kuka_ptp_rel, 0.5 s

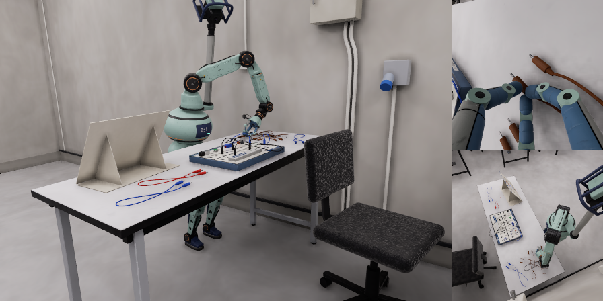R joints -45 57 100 -30 65 -5, 266 173 774, -17 -72 -67, 15 65 -74, 5, tips 0 -17 147, 7 2 143, -7 2 143. Torso joints 277. Base. Camera 1510 -1540 1174, -62 75 -23, 78 63 -3

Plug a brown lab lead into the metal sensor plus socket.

PTP_REL {A1 5.96, A2 -12.73, A3 2.97, A4 8.10, A5 5.61, A6 -25.67}
GRIP(0.0)
